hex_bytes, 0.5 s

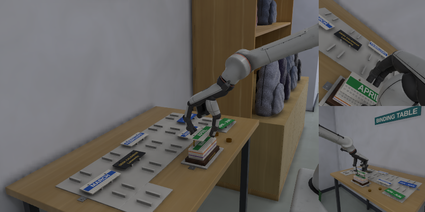R 144 438 1062, 0 100 -1, -86 1 51, 54, tips 21 28 177, 33 103 178, 9 103 177, -14 61 79, -31 60 72. Base. Camera 542, -1 30 95, 100 5 0

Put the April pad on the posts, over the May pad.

8007FC892800800800B5C800800800800800800800800800800800800800800800800800800
